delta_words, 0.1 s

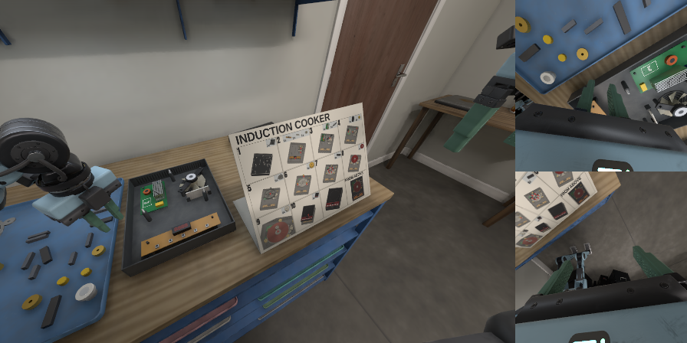R 380 146 248, 0 100 0, 99 0 13, 110. L -347 351 231, 0 100 1, 32 -1 95, 25. Base. Camera 1301, 0 65 76, 100 0 0

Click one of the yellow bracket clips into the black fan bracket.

R tipaway 0 L left 26 down 1 near 47 tipnear 1 B500500500
